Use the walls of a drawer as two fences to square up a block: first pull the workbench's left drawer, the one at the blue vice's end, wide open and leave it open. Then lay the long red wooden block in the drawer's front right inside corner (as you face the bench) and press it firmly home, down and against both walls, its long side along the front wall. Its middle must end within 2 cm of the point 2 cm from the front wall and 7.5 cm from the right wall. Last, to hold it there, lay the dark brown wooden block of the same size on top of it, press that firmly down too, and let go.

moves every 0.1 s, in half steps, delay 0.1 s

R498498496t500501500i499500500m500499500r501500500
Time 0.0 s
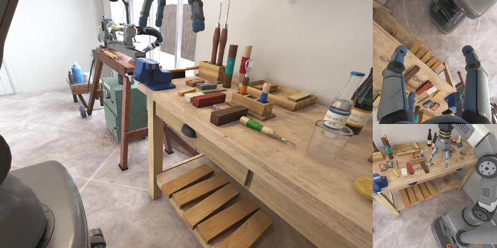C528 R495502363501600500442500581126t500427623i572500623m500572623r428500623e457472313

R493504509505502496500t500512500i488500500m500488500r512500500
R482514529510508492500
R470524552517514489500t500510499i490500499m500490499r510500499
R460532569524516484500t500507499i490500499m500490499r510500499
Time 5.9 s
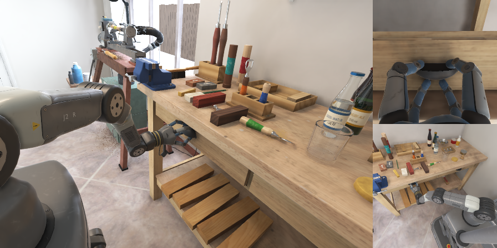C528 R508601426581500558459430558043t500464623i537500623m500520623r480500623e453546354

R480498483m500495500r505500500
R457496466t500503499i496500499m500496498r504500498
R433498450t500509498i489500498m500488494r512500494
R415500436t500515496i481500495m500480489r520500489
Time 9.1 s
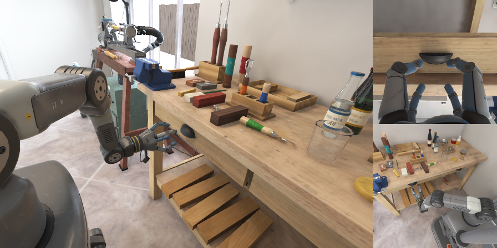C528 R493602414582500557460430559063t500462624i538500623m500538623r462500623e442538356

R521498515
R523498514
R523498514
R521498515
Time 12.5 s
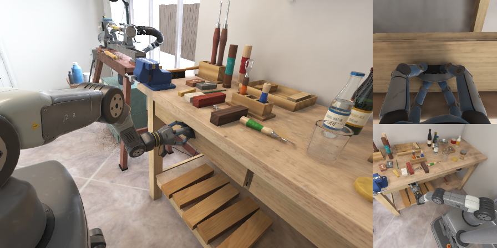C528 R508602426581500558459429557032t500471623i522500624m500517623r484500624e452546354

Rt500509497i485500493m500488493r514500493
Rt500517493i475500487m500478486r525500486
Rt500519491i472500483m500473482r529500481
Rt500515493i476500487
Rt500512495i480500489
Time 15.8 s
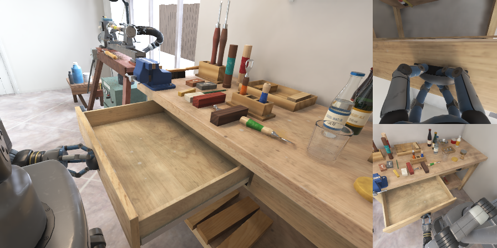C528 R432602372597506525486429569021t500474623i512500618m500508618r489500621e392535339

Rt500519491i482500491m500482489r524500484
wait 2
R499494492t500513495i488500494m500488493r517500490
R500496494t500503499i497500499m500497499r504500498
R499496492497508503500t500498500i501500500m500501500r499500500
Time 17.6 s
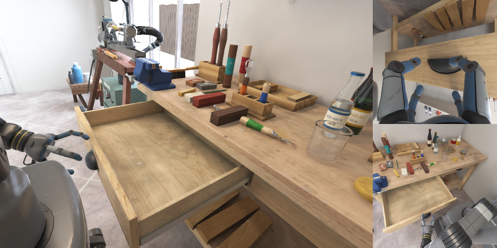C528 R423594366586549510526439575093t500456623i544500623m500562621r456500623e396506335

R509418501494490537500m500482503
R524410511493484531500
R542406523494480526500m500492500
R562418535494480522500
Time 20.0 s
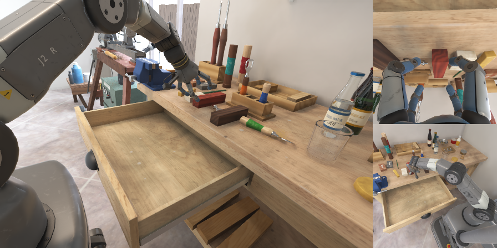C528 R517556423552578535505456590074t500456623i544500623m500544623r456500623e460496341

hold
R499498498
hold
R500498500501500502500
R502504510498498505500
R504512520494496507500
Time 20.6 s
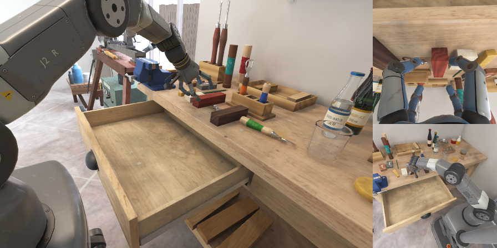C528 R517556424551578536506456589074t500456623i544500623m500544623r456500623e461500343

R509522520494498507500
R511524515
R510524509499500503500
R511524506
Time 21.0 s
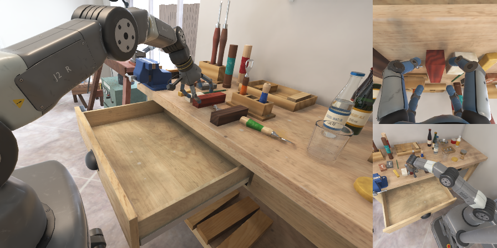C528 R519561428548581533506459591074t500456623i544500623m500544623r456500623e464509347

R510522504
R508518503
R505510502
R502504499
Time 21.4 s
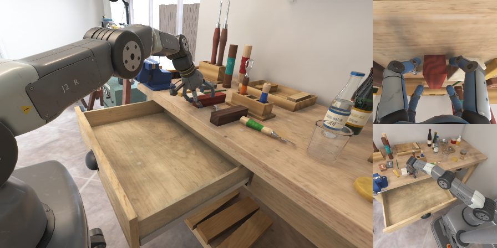C528 R521566430547582533507459591074t500456623i544500623m500544623r456500623e465518349

hold
hold
hold
R499504498t500506500i494500500m500494500r506500500
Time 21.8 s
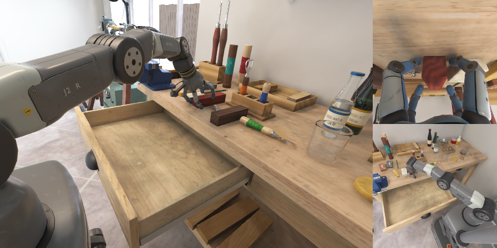C528 R521567430547582533506459591074t500456623i544500623m500544623r456500623e466520349

R499510498t500512500i488500500m500488500r512500500
R498508496t500512500i488500500m500488500r512500500
Rt500511500i488500500m500488500r513500499
Rt500501499i496500499m500496499r504500498
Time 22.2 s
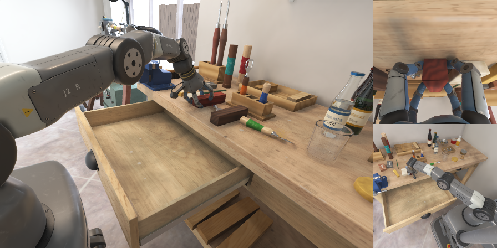C528 R521568430547582533506459591055t500467623i535500623m500535623r466500624e466520349

Rt500507497i488500496m500487496r511500496
Rt500513495i479500492m500479492r519500493
R499498498t500514495i478500492m500478492r520500493
R497486493i480500493
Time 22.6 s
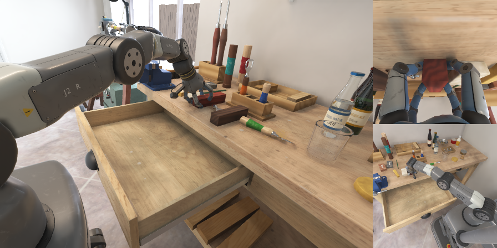C528 R521568430547582533506459591052t500468622i533500622m500533623r468500622e466520349

R493472488m500480493
R486456482502508499500
R479450476502520499500
R469456461499530498500
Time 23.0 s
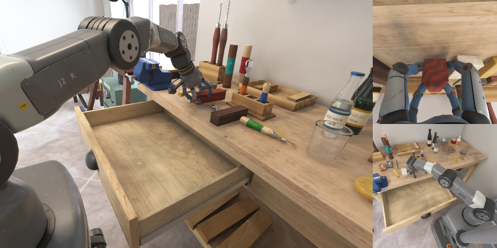C528 R519562428549582531510459591052t500468622i533500622m500533622r468500622e464512348

R456468447499536498500
R448478439500538500500
R445484436500538500500
R447486435500540500500
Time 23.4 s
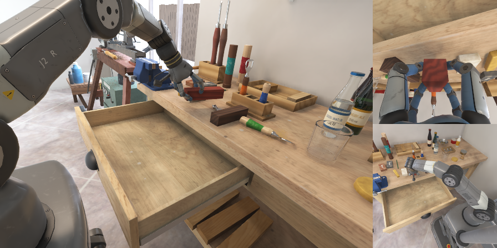C528 R508556415556581516536459584052t500468622i533500622m500533622r468500622e455496342

R447486435499540498500
R445488436499538498500
R445490436498538501500
R448494433498540501500
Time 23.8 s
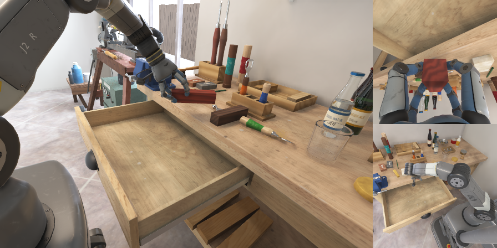C528 R498555404558581502556458572052t500468622i533500622m500533622r468500622e450490339

R452502431500540500500
R456512432500540500500
R462522431498540501500
R468532433498538501500
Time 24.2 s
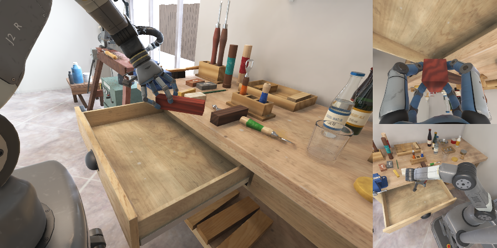C528 R488557389556581485574458552052t500468622i533500622m500533622r468500622e446485335

R473540435500538500500
R477546436500540500500
R480548437498538501500
R483548438497538499500
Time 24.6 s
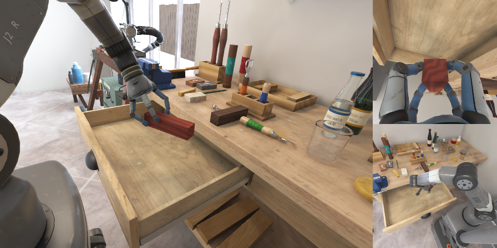C528 R482568374548582468587459526052t500468622i533500622m500533622r468500622e445484335

R482548440499538498500
R482550442500538500500
R484550446500538500500
R485554454500538500500
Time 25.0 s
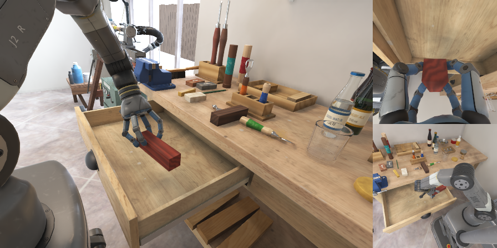C528 R478578363539581457591459504052t500468622i533500622m500533622r468500622e446486337

R487556464500538500500
R490550476500534500500i480499493m501480493r519499494
R494542485500528500500i480499493m501480493r519499494
R496528491500518500500i480499493m501480493r519499494
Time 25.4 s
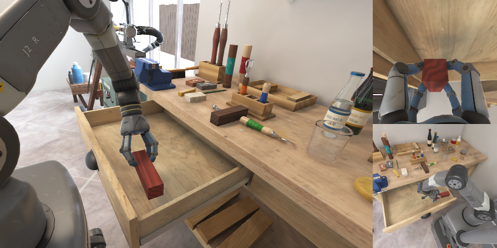C528 R475591356525581447588459477052t500468622i533500622m500533622r468500622e450493342

R498514494500510500500i480499493m501480493r519499494
Ri480499493m501480493r519499494
R499498498i480499493m501480493r519499494
Ri480499493m501480493r519499494
Ri480499493m501480493r519499494
R499500498i480498493m502480493r519498494
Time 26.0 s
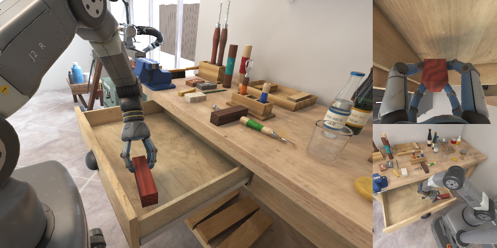C528 R475593356522581446587459474052t500468622i533500622m500533622r468500623e451495343

R498514494i480498493m502480493r519498494
R496532491i480498493m502480493r519498494
R494548485502500499500i480498493m502480493r519498494
R494554485i480498493m502480493r519498494
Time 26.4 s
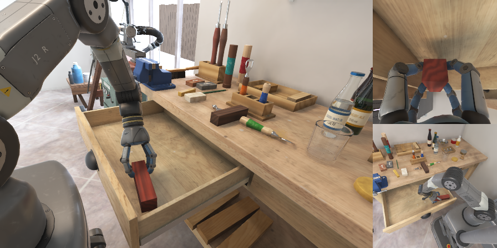C528 R474599355522581446587459473052t500468622i533500622m500533622r468500623e451497344

R495542487i480498493m502480492r519498493
R497524493i480498493m502480492r519498493
R498510494i480498493m502480493r519498494
R500502496i480498493m502480493r519498494
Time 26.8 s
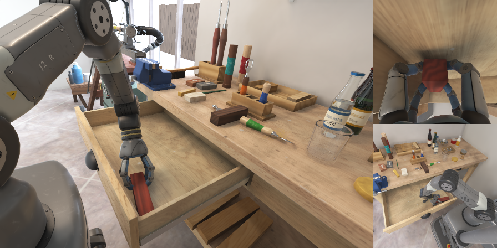C528 R473607353522582447587459473051t500468622i533500622m500533622r468500623e452502347

Ri480498493m502480493r519498494
Ri480498493m502480493r519498493
Ri480498493m502480493r519498493
Ri480498493m502480493r519498493
R499498498t500510497i485498495m502485495r514498495
R499500498t500503499i495499499m501495499r505499499
R499502498t500499500i501500500m500501500r499500500
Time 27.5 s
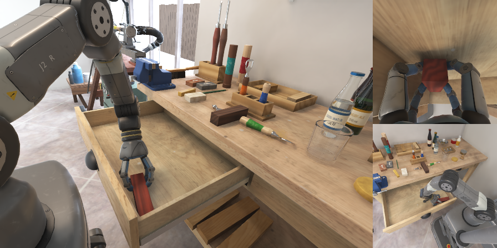C528 R473608352522582447587459473052t500468622i533500622m500533622r468500623e452503348

Rt500497500i503500500m500503500r497500500
Rt500496500i503500500m500503500r496500500
R499492498
R499484498
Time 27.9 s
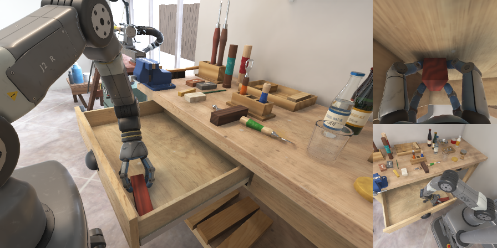C528 R473608352522582447587459473059t500464622i536500622m500536623r465500623e452503348

R498472501i501500500m500501500r498500500
R499464503i502500500m500502500r498500500
R500462504t500499500
R500466504t500498501
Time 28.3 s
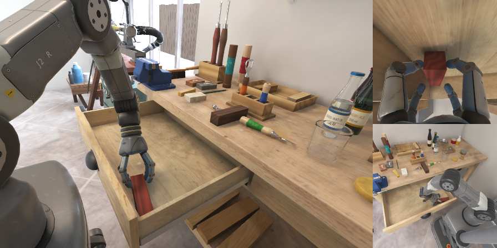C528 R473603353522582447587459473061t500463622i537500622m500537623r462500623e451500346

R499476503r499500500
R498486501i501500501
hold
hold
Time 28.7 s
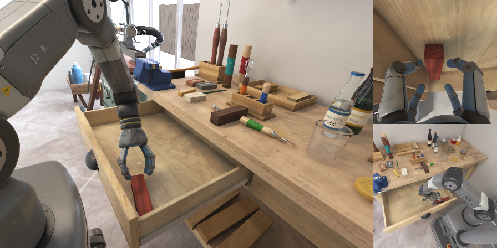C528 R473598354522582447587459473064t500461623i539500623m500538623r461500623e451497344

hold
hold
R503500501499504509500t500506500i494500500m500495500r506500500
R505502507498510516500t500512500i488500500m500489500r512500500
R508504510495514524500t500512500i488500500m500489500
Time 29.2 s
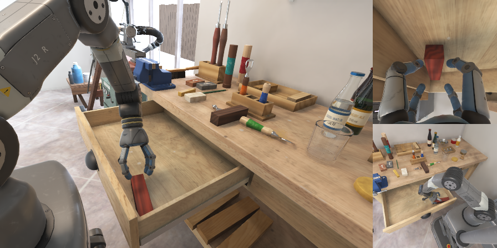C528 R473598355518582446588462471059t500464623i537500623m500536623r464500623e451497344

R509506511493516529500t500503500i497500499m500497500r502500500
R510506513494518533500t500505498i491500497m500492498r508500498
R510506513494518533500t500503500i496500500m500496500r504500500
R509508511494518533500m500497501
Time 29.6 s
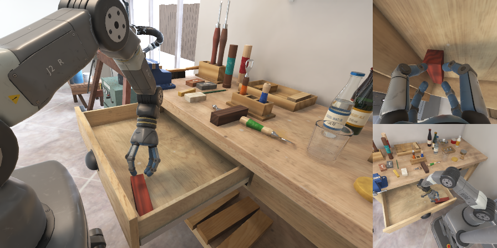C528 R475600358493581442590480462041t500473622i526500622m500527622r473500622e459504346

R508510510495520530500t500501500i498500500m500498500r502500500
R509516505496522526500t500508497i488500496m500488496r512500496
R506520498498522520500t500503499i496500499m500496499r504500499
R500522489498516512500t500506498i491500497m500492497r509500497
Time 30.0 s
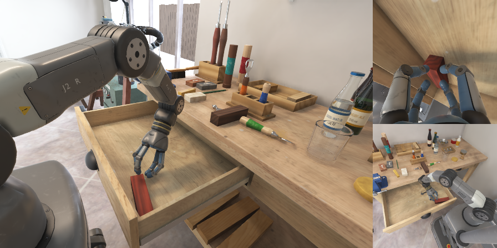C528 R476604359465574442585499447026t500479621i519500621m500519621r481500621e470518346

R493520483499510503500t500496502i506500502m500506502r494500502
R487512479500498500500
R482502477500488500500m500507503
R479498476500482500500
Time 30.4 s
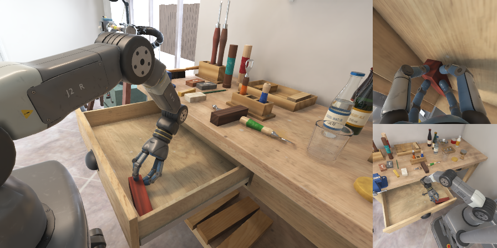C528 R474607356463573442584500446033t500476623i522500622m500523622r478500622e471518346

R477496475502482499500m500501501
R477496475502482499500
R481498475500482500500
R493498479500488500500
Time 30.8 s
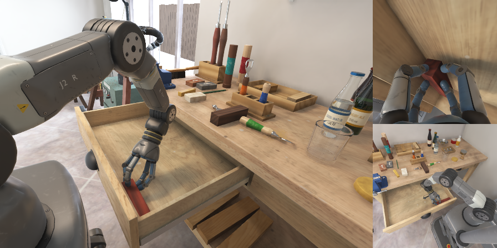C528 R469607351471573438591500458037t500475623i524500623m500525623r476500623e467513347

R505500481500494500500
R508502482m500499500
R505504487
R504504490m500499500
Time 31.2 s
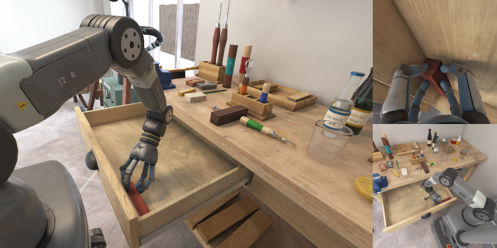C528 R470607349474573437592500462040t500472624i524500623m500525623r476500623e466512346

Ri499500500m500498499
Rt500508497i494500498m500493497r506500498
R501502493t500510497i492500497m500491497r509500497
Rm500492498
